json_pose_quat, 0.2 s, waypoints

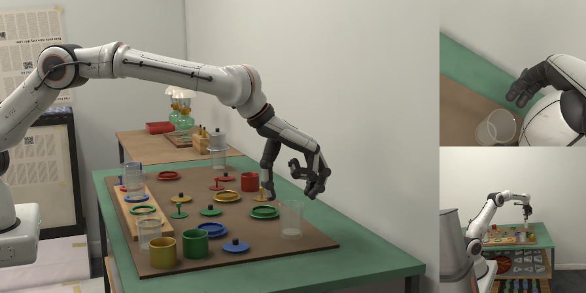R 791 -326 901, -1 1 -100, 100 -7 -2, 74, tips 22 18 177, 34 114 178, 9 114 178, -14 57 94, -30 56 84. Base. Camera 307 -1441 1270, 26 94 -21, 96 -28 -3
{"arm": {"position": [0.791, -0.326, 0.901], "rotation": [0.008, -0.733, -0.681, 0.003], "gripper": 0.074, "thumb": [0.022, 0.018, 0.177], "index": [0.034, 0.114, 0.178], "middle": [0.009, 0.114, 0.178], "ring": [-0.014, 0.057, 0.094], "little": [-0.030, 0.056, 0.084]}, "base": [0.000, 0.000, 0.000]}

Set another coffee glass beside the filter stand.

{"arm": {"position": [0.793, -0.327, 0.900], "rotation": [0.002, -0.733, -0.681, 0.002], "index": [0.034, 0.113, 0.178], "middle": [0.009, 0.115, 0.178], "ring": [-0.014, 0.057, 0.093]}}
